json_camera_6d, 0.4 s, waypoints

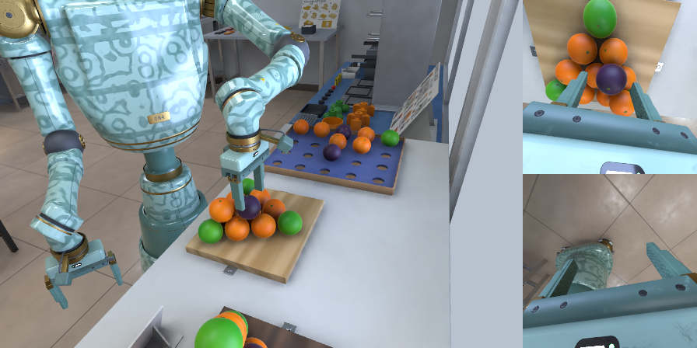R -396 273 779, 6 85 53, -87 31 -39, 110. L -25 45 725, 7 84 53, -51 49 -71, 68. Base. Camera 1385, -6 -85 -53
{"right": {"position": [-0.396, 0.273, 0.779], "rotation": [0.495, 0.434, -0.753, -0.867, 0.310, -0.391], "gripper": 0.110}, "left": {"position": [-0.025, 0.045, 0.725], "rotation": [0.856, 0.227, -0.465, -0.513, 0.487, -0.707], "gripper": 0.068}, "base": [0.000, 0.000, 0.000]}

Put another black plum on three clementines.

{"right": {"position": [-0.396, 0.273, 0.779], "rotation": [0.495, 0.434, -0.753, -0.867, 0.310, -0.391], "gripper": 0.110}, "left": {"position": [0.012, -0.040, 0.713], "rotation": [0.793, 0.282, -0.540, -0.605, 0.462, -0.648], "gripper": 0.068}, "base": [0.000, 0.000, -0.001]}
